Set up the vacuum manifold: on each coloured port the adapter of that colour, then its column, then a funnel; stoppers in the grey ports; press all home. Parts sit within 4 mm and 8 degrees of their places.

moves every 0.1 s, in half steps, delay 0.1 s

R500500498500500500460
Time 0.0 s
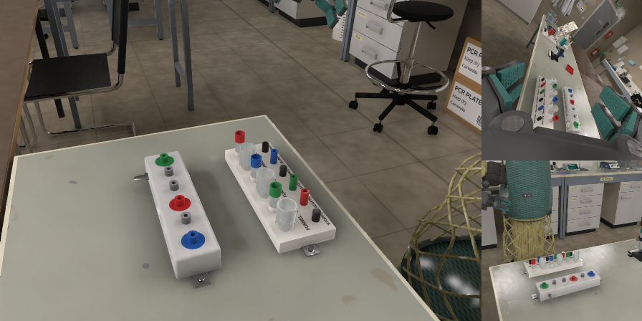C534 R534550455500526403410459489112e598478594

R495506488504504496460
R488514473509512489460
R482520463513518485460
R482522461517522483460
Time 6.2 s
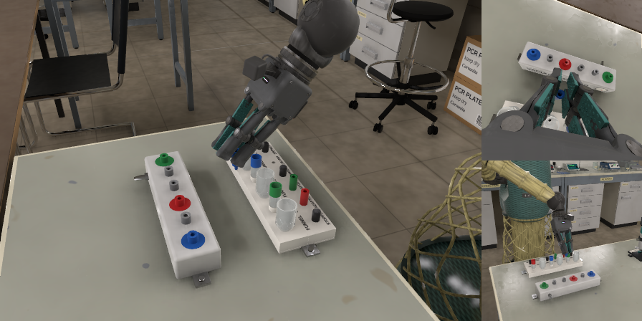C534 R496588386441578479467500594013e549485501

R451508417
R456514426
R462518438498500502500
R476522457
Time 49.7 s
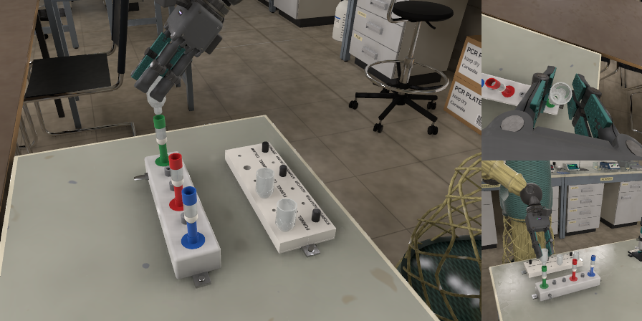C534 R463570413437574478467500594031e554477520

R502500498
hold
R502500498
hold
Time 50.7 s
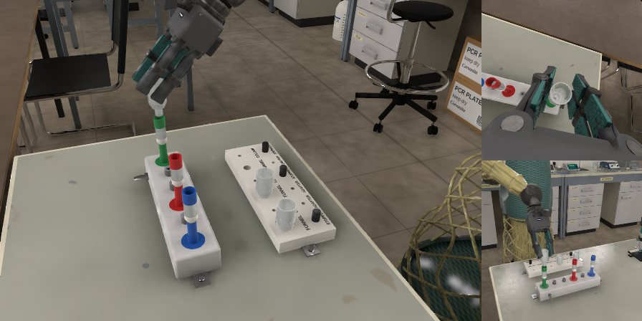C534 R463572413437574478467500594031e554478520

R502516498
R502518498
R500518500
R500516500
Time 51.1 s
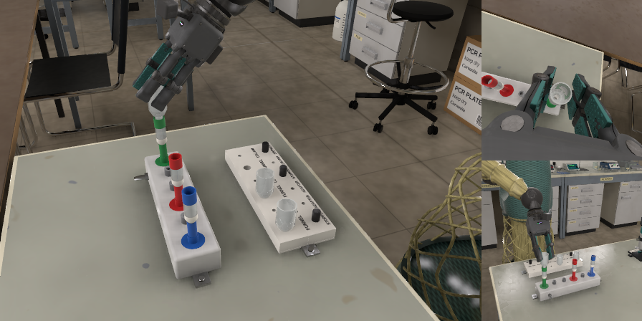C534 R463575413437574478467500594031e553480519

R500510500
hold
R498508498
R500504500
hold
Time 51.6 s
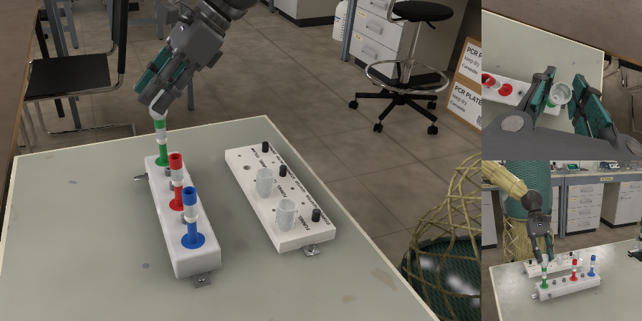C534 R463576413436574478467500594031e553480519

hold
R500502498500500500510
R500500498
hold
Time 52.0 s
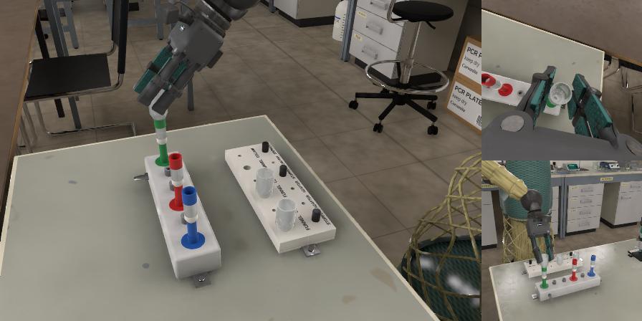C534 R463577413436574478467500594036e553480519

R502494502
R512484505
R524474507
R543460510
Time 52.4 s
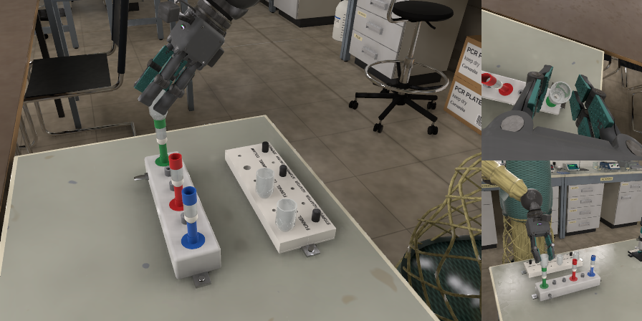C534 R464575413436574478467500594041e553479520

R559454509
R576468496
R587494481
R586522467
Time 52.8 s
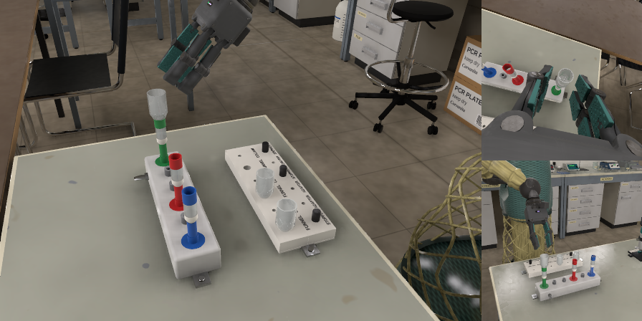C534 R477567414436574478467500594041e559471524

R580540459
R574554456500500500500
R568560454
R562564456
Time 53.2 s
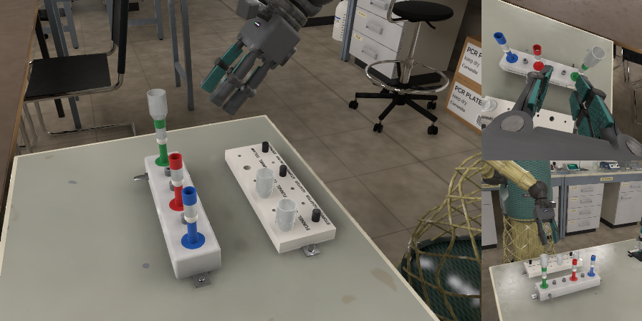C534 R495575406436574478467500594041e558471518

R556570459500500500500
R546574463
R538576468
R523570481
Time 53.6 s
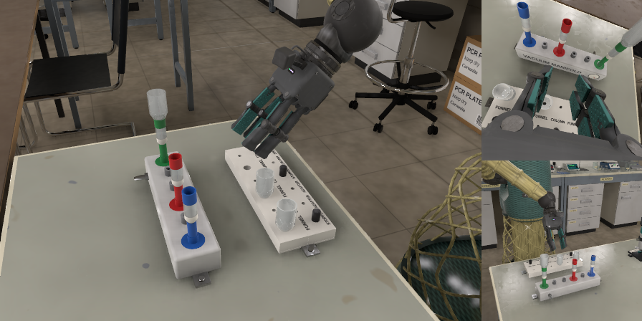C534 R507590397436573478467500594041e552479507

R508560494e483538477
R502546500
R502532500
R500516500
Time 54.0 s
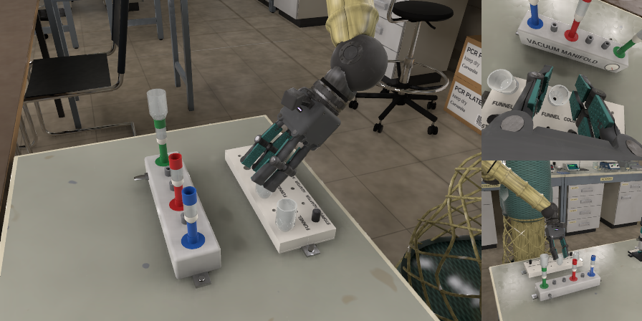C534 R510604395436574478467500594041e548487501

hold
hold
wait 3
R500498502
hold
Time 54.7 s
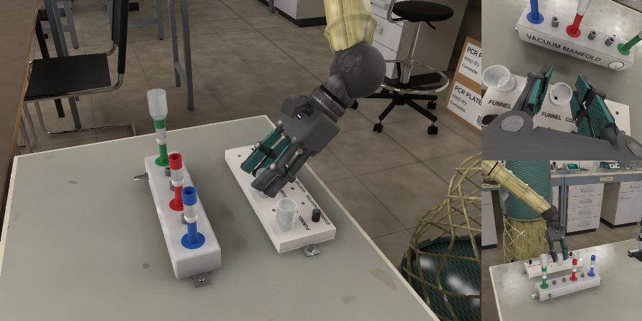C534 R510606395436574478467500594041e548489501

hold
hold
R500500500500500502485
hold
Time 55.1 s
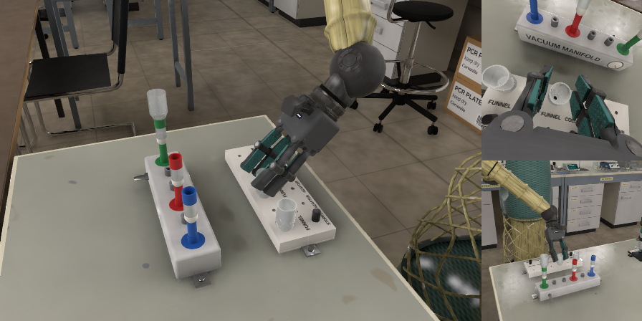C534 R510606395436573478467500594041e548489502

hold
hold
R500490500
R500472500500500500493
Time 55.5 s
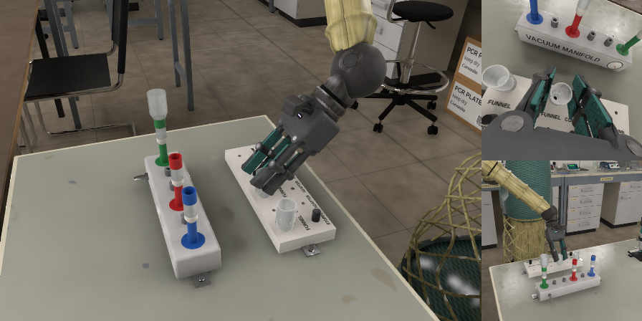C534 R510605395435573478467500594031e548488502

R490450497500500500504
R471434490
R455428480
R441428477
